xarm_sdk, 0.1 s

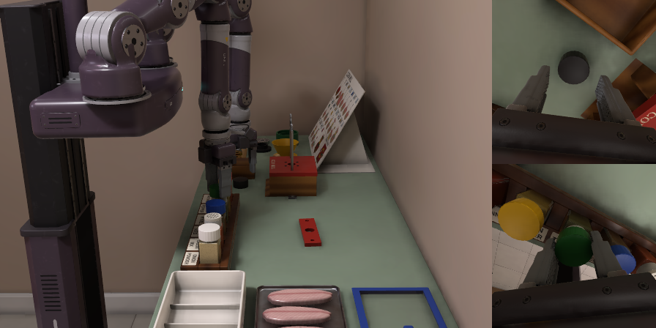R 225 92 117, 0 0 -100, 60 -80 0, 46. L 263 430 54, 0 -1 -100, 93 36 -1, 64. Base. Camera 356 -1360 649, -4 95 -31, 100 3 -3
right.set_servo_cartesian([224.5, 92.2, 116.6, 180.0, 0.3, 36.9])
right.set_gripper_position(414)
left.set_servo_cartesian([263.5, 430.4, 54.0, -179.7, 0.5, 111.1])
left.set_gripper_position(581)
base.move(0.0, 0.0, 0.0)

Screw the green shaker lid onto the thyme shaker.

right.set_servo_cartesian([224.9, 91.8, 113.4, 180.0, 0.3, 36.9])
right.set_gripper_position(377)
left.set_servo_cartesian([263.6, 430.4, 54.0, -179.7, 0.5, 111.1])
base.move(0.0, -0.1, 0.0)
